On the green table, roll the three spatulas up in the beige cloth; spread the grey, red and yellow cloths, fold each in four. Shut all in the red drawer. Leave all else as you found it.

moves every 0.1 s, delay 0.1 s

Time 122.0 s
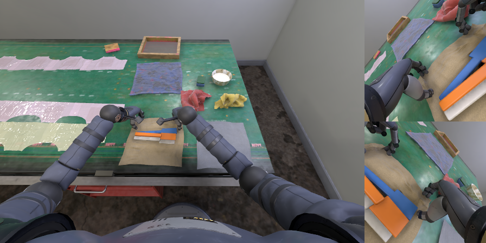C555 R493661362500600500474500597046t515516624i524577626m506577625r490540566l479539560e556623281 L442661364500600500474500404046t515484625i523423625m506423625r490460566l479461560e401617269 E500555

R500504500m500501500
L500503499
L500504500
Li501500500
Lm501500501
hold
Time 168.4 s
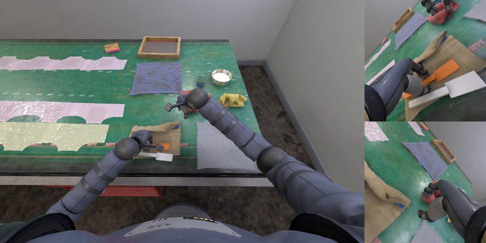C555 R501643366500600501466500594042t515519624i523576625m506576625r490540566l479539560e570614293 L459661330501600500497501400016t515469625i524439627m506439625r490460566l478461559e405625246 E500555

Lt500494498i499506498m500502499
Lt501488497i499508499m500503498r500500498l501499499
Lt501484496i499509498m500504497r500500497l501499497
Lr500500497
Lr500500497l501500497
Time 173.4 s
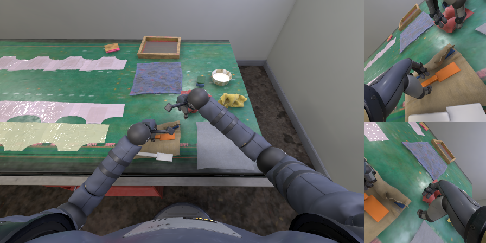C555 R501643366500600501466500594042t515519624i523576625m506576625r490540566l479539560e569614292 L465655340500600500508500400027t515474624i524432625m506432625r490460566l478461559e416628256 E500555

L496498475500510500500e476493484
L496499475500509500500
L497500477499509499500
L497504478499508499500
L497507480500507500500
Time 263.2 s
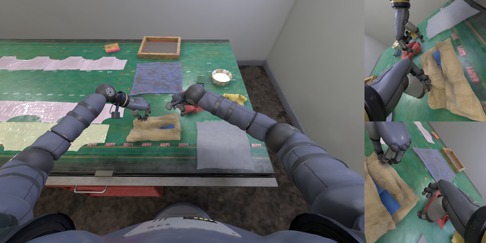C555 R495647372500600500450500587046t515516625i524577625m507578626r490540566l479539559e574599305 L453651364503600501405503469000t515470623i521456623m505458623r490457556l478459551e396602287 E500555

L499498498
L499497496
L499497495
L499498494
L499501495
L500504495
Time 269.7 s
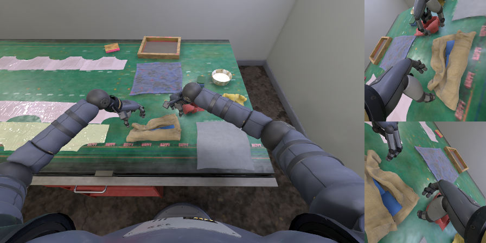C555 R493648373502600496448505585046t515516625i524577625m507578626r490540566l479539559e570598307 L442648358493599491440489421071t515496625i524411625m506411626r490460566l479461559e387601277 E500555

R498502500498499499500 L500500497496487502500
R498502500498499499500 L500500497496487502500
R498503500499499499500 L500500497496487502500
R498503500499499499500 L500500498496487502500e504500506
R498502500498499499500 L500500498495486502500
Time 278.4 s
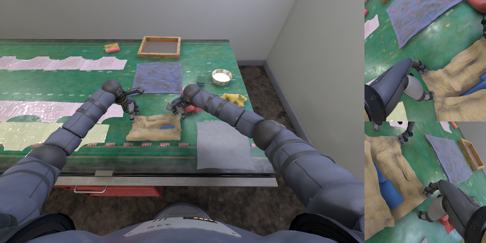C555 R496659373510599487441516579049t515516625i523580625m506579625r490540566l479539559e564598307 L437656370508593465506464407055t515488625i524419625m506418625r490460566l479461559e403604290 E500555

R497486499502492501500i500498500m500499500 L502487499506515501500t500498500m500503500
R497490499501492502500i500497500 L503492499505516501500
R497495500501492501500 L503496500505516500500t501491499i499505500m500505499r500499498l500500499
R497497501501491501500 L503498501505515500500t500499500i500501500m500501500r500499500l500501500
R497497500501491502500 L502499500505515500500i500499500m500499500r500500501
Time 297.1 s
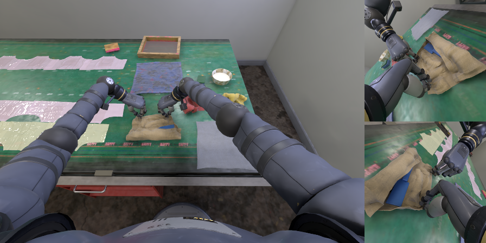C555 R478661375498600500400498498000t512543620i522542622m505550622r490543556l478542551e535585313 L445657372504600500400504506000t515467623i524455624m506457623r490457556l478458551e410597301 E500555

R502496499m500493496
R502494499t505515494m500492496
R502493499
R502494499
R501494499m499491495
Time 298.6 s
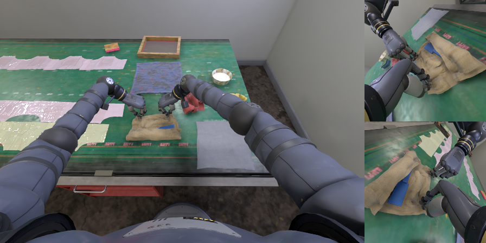C555 R480657374498600500400498498000t513541622i523546624m505552625r490543555l478542550e544586314 L445657372504600500400504506000t515467623i524455624m506458623r490457556l478458551e410597301 E500555

hold
Rt501503501
Ri499500500
Rt501504500i499499499m500499499
Rt501507498i498496498m500496498r500500499
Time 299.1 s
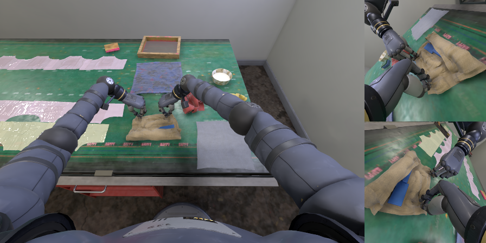C555 R480657374498600500400498498000t514540625i525551626m506551626r490540566l479539559e544586314 L445657372504600500400504506000t516467623i524455624m506458623r490457556l478458551e410597301 E500555

Rt502515494i497492497m499491496r500500498l500501498
Rt502515494r500500497l501501497
Rt501505498i499497499m500497498r500500497
Rt501501499i500499499m501499499r500500497l501501498
Rr500500497l500500498
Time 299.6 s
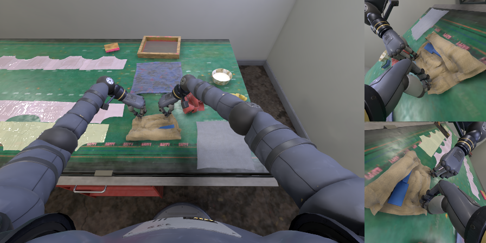C555 R480657374498600500400498498000t514543624i523549625m506549625r490540563l479540557e544586314 L445657372504600500400504506000t516467623i524455624m506458623r490457556l478458551e410597301 E500555

Rm500499500r500501498l500500498
Rm499498499l500500499
R501499499 L500498499
R501497498m500498499 L500497498
R502496497 L499496498
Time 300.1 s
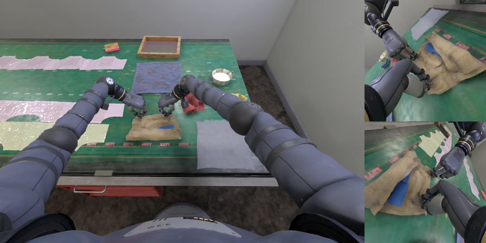C555 R480657374498600500400498498000t515541624i524550625m506550625r490541560l479540554e545586314 L445657372504600500400504506000t516467623i524455624m506458623r490457556l478458551e410597301 E500555

R501495497 L499494497
R502495497 L499494497
R501494496 L499495497
R501495496 L500495497
R502495497 L500495497
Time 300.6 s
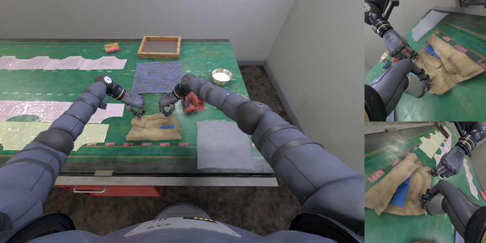C555 R480654372498600500400498498000t515541624i524550625m506550625r490541560l479540554e550586315 L445654371504600500400504506000t516467623i524455624m506458623r490457556l478458551e408598300 E500555

R502496497 L499496498
R501497498 L499496499
hold
hold
hold
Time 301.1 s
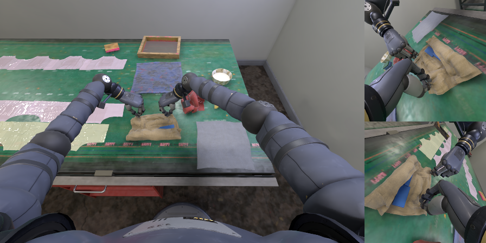C555 R481652371498600500400498498000t515541624i524550625m506550625r490541560l479540554e553586315 L444652370504600500400504506000t516467623i524455624m506458623r490457556l478458551e406598299 E500555

R500500500500502500500t501500500i500502500m500502500r500500501l500500501
R500501501500504500500t500489501i502513502m500513501r500500502l500500502
R500502502500506500500t500479501i501519501m501521500r500500504l501498503
R499502503500508500500t500478501i501525501m500523500l501498503
R499502503500509500500t500485500i499515499
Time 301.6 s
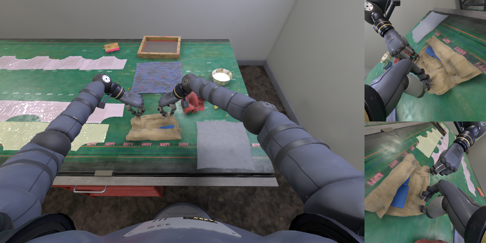C555 R481653372499600500400499505023t515527625i525565626m507566625r490541563l479539557e554586315 L444652370504600500400504506000t516467623i524455624m506458623r490457556l478458551e406598299 E500555

R499502503500509500500i499508499r500500502l500500501
R499502503500509501500l500501501
R499502504500508500500
R499502503500508500500
R499502503501508500500
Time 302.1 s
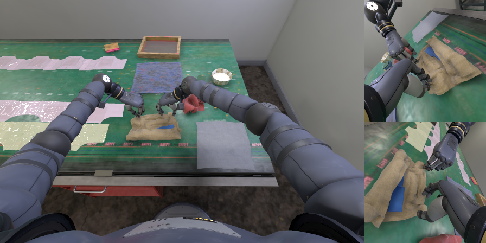C555 R480654374498600500402498522045t515517625i524577625m507577625r490541566l479539559e556587315 L444652370504600500400504506000t516467623i524455624m506458623r490457556l478458551e406598299 E500555

R500502503501507500500 L500500499
R500501502500505500500
R500501501500503500500
hold
hold
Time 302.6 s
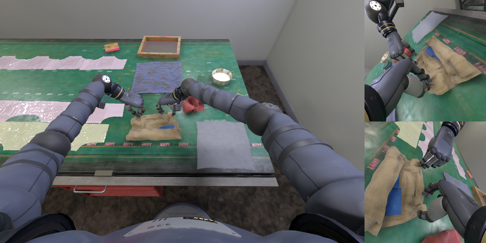C555 R480655375498600501405498531045t515517625i524577625m507577625r490541566l479539559e557587315 L444652370504600500400504506000t516467623i524455624m506458623r490457556l478458551e406598299 E500555

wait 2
R501502499
R501505499
R501507499
R501508499500500501500
R501508499
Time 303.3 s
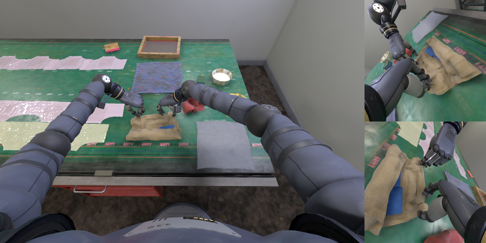C555 R480657375498600501405498531045t515517625i524577625m507577625r490541566l479539559e557588314 L444652370504600500400504506000t516467623i524455624m506458623r490457556l478458551e406598299 E500555

R501506499
R500503500
hold
hold
hold
hold
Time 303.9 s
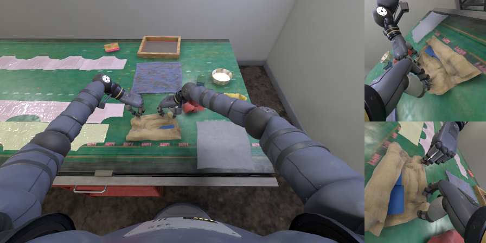C555 R480660374498600501405497531045t515517625i524577625m507577625r490541566l479539559e556590313 L444652370504600500400504506000t516467623i524455624m506458623r490457556l478458551e406598299 E500555

R500501500
R500502500
R500502500
R500502500
R500503499
Rt500501500
hold
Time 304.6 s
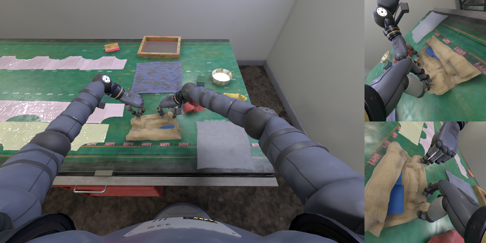C555 R480660375498600501405498531046t515516624i524577625m507577625r490541566l479539559e556590313 L444652370504600500400504506000t516467623i524455624m506458623r490457556l478458551e406598299 E500555

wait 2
R500503500t500505500i500495500m500495500
hold
R500504500i500495500m500495500
Rt500506500i500495500m500495500
Ri500495500m500495500
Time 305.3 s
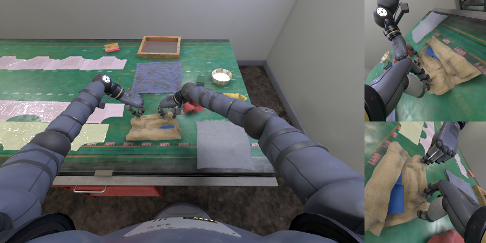C555 R480660375498600501405498532039t515517625i524571625m507571625r490541566l479539559e556590314 L444652370504600500400504506000t516467623i524455624m506458623r490457556l478458551e406598299 E500555

R500503500t500501500i500495500m500495500
Ri500495500m500495500
Ri500495500m500495500
Ri500495500m500495500
Ri500495500m500495500
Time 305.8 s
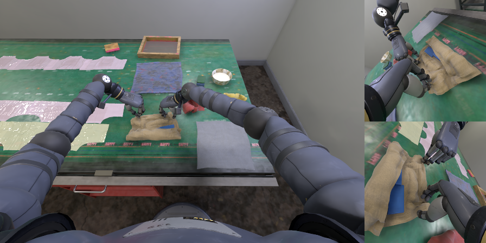C555 R480660375498600501405498531031t515517625i524563626m507563625r490541566l479539559e556590313 L444652370504600500400504506000t516467623i524455624m506458623r490457556l478458551e406598299 E500555

R500504500i500494500m500495500
Ri500494500m500495500
Ri500494500m500495500
Ri500494500m500494500
Ri500494500m500494500
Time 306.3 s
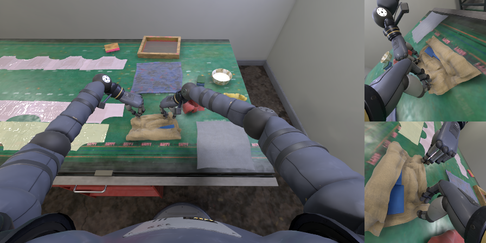C555 R480660375498600501405498531023t515516625i524554626m507555626r490541566l479539559e556590313 L444652370504600500400504506000t516467623i524455624m506458623r490457556l478458551e406598299 E500555

Ri500493499m500494500
Rm500494500
Rt500511499i499496499m499496498
R501505499t501521497i498494498m499493496r500500498l500500498
Rt502528494i497491496m498489494r500500497
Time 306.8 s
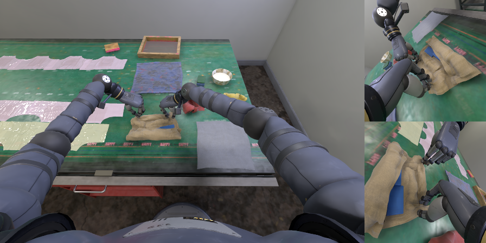C555 R480660375498600501405497531014t515519625i524546624m506549625r490541566l479539559e556590313 L444652370504600500400504506000t516467623i524455624m506458623r490457556l478458551e406598299 E500555

R500504499500500501500t502527493i497492496m499491495l501500497
Rt502520494m500492497r500500497
Rm501494498r500500497l501501498
Rl500500498
Rt501521493m500494496r499500497l500500498
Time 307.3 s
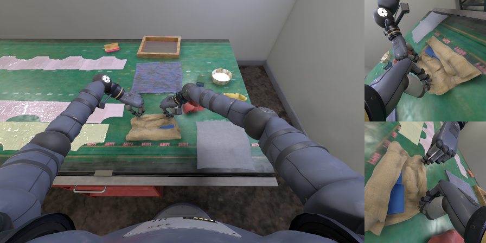C555 R480660375497600501405497531000t516530624i523543623m505542623r491541561l479540555e556590313 L444652370504600500400504506000t516467623i524455624m506458623r490457556l478458551e406598299 E500555

Rl500500498
R498503500r500501497l500501498
Rl500501498
Rm500495497r500501498
R498504499l500501499
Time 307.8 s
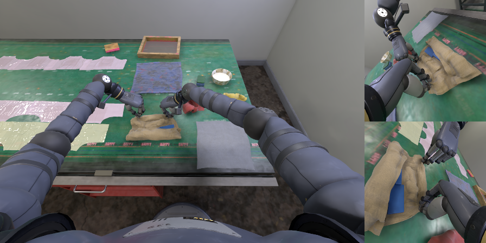C555 R480660375497600501405497531000t516530623i523543623m505542623r490541557l479540552e556590313 L444652370504600500400504506000t516467623i524455624m506458623r490457556l478458551e406598299 E500555

Rr499501499
R498503499l500501499
Rr500501499
Rr500501499
R498504500
R497503500
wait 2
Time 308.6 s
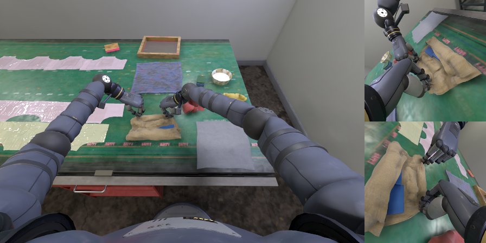C555 R480660375497600501405497531000t516530623i523543623m505541623r490543556l478542551e555590313 L444652370504600500400504506000t516467623i524455624m506458623r490457556l478458551e406598299 E500555

hold
R499504499
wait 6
R499501500
R499500499
R498499498
R499497498
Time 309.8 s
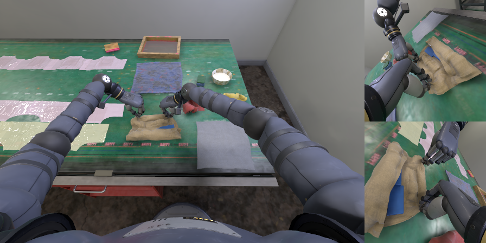C555 R480660375497600501405497531000t516531623i523544623m505542623r490543556l478542551e556590313 L444652370504600500400504506000t516467623i524455624m506458623r490457556l478458551e406598298 E500555

R500495498
R501495498
R501495499
R500495499
R500495498
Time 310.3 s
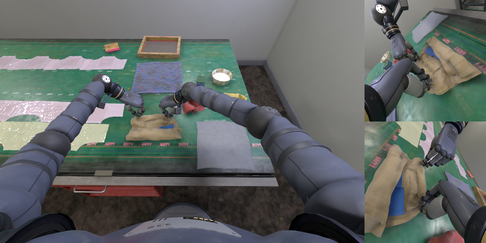C555 R480658374497600501405497531000t516531623i523544623m505542623r490543556l478542551e558590313 L444652370504600500400504506000t516467623i524455624m506458623r490457556l478458551e406598299 E500555

R501495497
R501495497
R501496498
R501496498
R501496497
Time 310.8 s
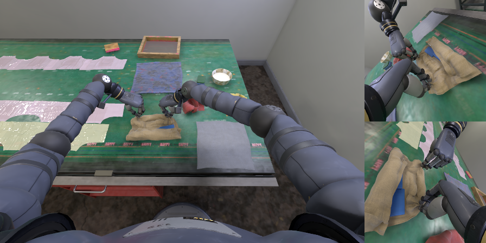C555 R480655373497600501405497531000t516531623i523544623m505542623r490543556l478542551e560589314 L444652370504600500400504506000t516467623i524455624m506458623r490457556l478458551e406598299 E500555

R500496496
R501496496
R501496497
R501498498
R500499499
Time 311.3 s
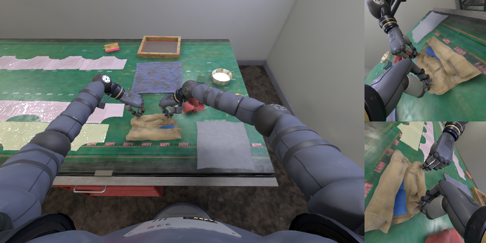C555 R480653371497600501405497531000t516531623i523544623m505542623r490543556l478542551e563588314 L444652370504600500400504506000t516467623i524455624m506458623r490457556l478458551e406598299 E500555

hold
hold
R500498498502499500500 L500498499502499500500
R501496497504499500500 L500495497504499500500
R502494496506498500500 L499493495506498500500
R502493495507497500500t501519494 L498493493507498500500
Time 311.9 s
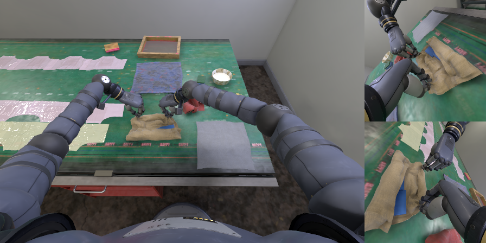C555 R481652370497600504405496530000t516531623i523544623m505542623r490543556l478542551e565587314 L445651369504600503400504506000t516467623i524455624m506458623r490457556l478458551e404598297 E500555

R501494493507497500500 L498493493507498500500
R501494493507498500500 L499493493507498500500
R501495493508498500500e513494500 L499494492507498499500
R502496493508498500500 L499495492508498499500
R501496492507498499500 L499495492508499500500
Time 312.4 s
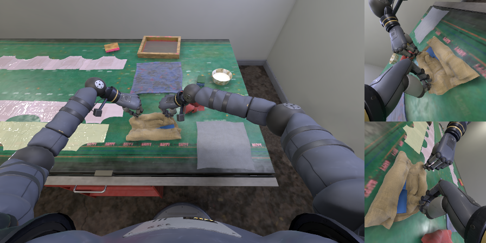C555 R481649367497598518404492525000t517532624i524545624m505542623r490543556l478542551e572586313 L444647366504599517400503502000t516467623i524455624m506458623r490457556l478458551e396601287 E500555

R501496492508497499500 L500496491507499500500
R500497492508497500500 L499496491508498500500
R501498492507498500500 L499496491508499499500
R501498491508498499500 L500497490508499499500
R501498491508498499500 L500498490508499500500
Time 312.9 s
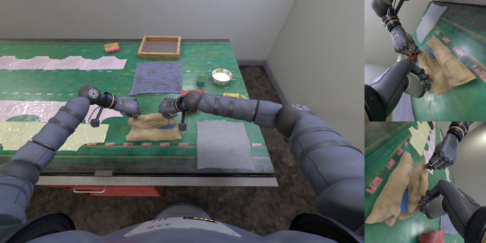C555 R482647363497594534402490519000t517532624i524545624m505542623r490543556l478542551e578587311 L443645362504594533400504500000t516467623i524455624m506458622r490457556l478458551e388603275 E500555

R500498490508498499500 L500498489508499500500
R500498490508498499500 L499498490508500499500
R500499492507499500500 L500499491506500499500
R500500494505500500500 L500499493505500500500
hold
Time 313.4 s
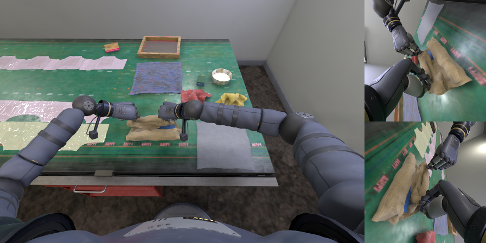C555 R482646359497589546402489515000t517532624i524545624m505542623r490543556l478542551e581591308 L443644357504589545400505499000t516467623i524455624m506458622r490457556l478458551e384603267 E500555

L500500499
hold
R500500500
hold
hold
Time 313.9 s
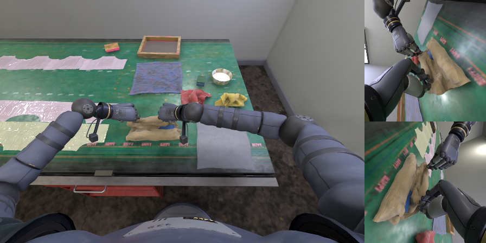C555 R482646359497588548402489515000t517532624i524545624m505542623r490543556l478542551e581592307 L443643356504588547400505499000t516467623i524455624m506458622r490457556l478458551e383603265 E500555

R500499498502499499500 L500499498502500500500
R501498496504498499500 L500499495504500500500
R501498493506498499500 L499499492506500500500
R501497491507498499500e504505495 L499498490507500500500
R501498491507498499500e504505495 L499498490507499500500
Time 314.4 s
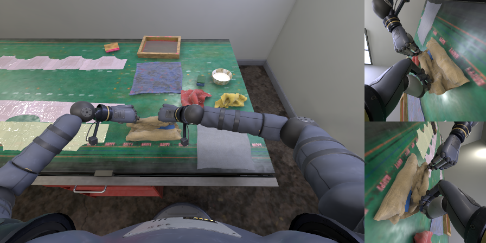C555 R482645357497585552401489512000t517532624i524545624m505542623r490543556l478542551e582593306 L443643354504585552400505500000t516467623i524455624m506458622r490457556l478458551e381603262 E500555

R501498492507498498500e504506494 L500498491507499500500
R500499491507499499500e503508493 L500499491507500500500
R500499491507499499500e503508493 L499499491507500500500
R501500491506498499500e503508493 L500500490506500500500
R501500492506499499500 L500501490506500500500
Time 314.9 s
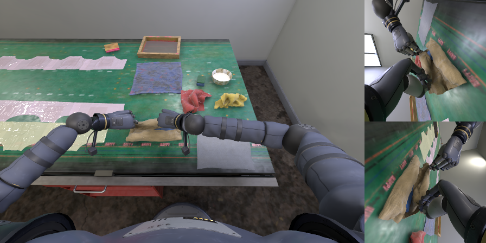C555 R482644353497577563401490507000t517532624i524545624m505542623r490543556l478542551e585597302 L442642350503578563400505499000t516467623i524455624m506458622r490457556l478458551e378601253 E500555

R501500492506499499500 L499501490506500500500
R500501491506499499500 L500501490505500500500
R500501492505499499500 L500501491505500500500
R500502491505499499500 L500501491505500500500
R500502491505499499500 L499502491505500500500
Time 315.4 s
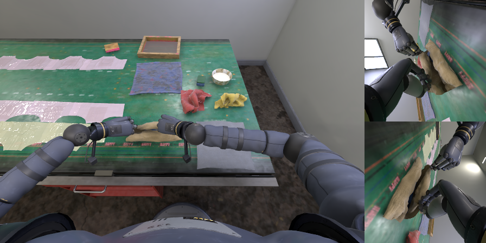C555 R483644349497570571400491504000t517533624i524545624m505542623r490543556l478542551e586602298 L442642345503570571400505500000t516467623i524455624m506458622r490457556l478458551e376600246 E500555

R500502491505499499500 L500503491505500500500
R501502492505500500500 L500503490505500500500
R501503492504500500500 L500503491505500500500
R500503493504500499500 L500503493504500500500
R500502495 L500502495
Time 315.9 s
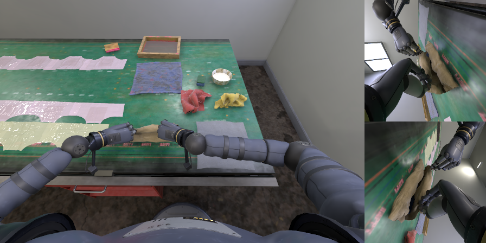C555 R483645344497563577400492502000t517533624i524545624m505542623r490543556l478542551e587606293 L442643340504563577400505500000t516467623i524455624m506458622r490457556l478458551e374598240 E500555

R500501497501499500500 L500502497501500500500
hold
L500500500
R500500500
hold
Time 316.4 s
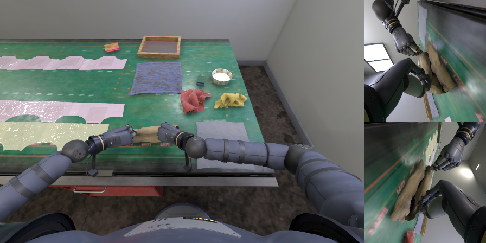C555 R483646343497561579400493501000t517533624i524545624m505542623r490543556l478542551e587607292 L442644338504561579400505500000t516467623i524455624m506458622r490457556l478458551e374597238 E500555

hold
hold
hold
hold
hold
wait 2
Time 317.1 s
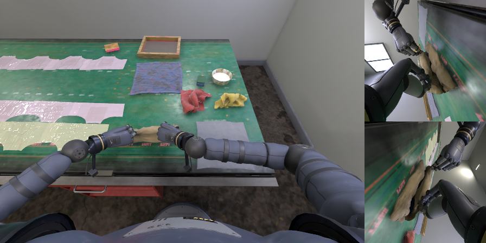C555 R483646343497561579400493501000t517533624i524545624m505542623r490543556l478542551e587607292 L442644339504562579400505500000t516467623i524455624m506458622r490457556l478458551e374597238 E500555

hold
hold
hold
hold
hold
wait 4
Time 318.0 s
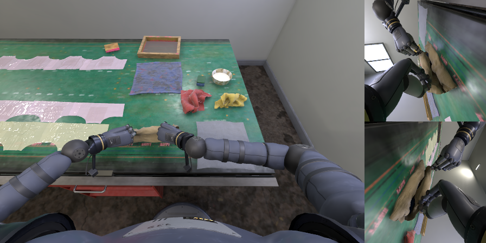C555 R483646343497561579400493501000t517533624i524545624m505542623r490543556l478542551e587607292 L442644339504562579400505500000t516467623i524455624m506458622r490457556l478458551e374597238 E500555

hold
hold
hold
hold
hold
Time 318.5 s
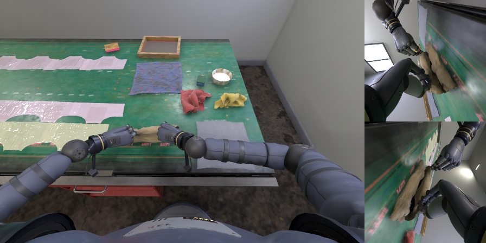C555 R483646343497561579400493501000t517533624i524545624m505542623r490543556l478542551e587607292 L442644339504562579400505500000t516467623i524455624m506458622r490457556l478458551e374597238 E500555

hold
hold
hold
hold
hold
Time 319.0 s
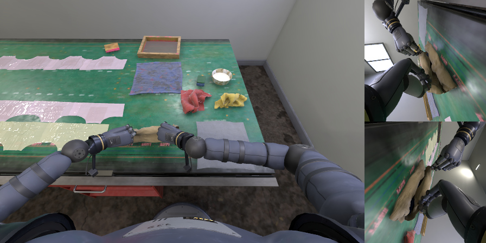C555 R483646343497561579400493501000t517533624i524545624m505542623r490543556l478542551e587607292 L442644339504562579400505500000t516467623i524455624m506458622r490457556l478458551e374597238 E500555

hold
R500501498 L500501498
R500502496 L500502496
R500502494500501500500 L500503494500501500500
R500503493 L500504492
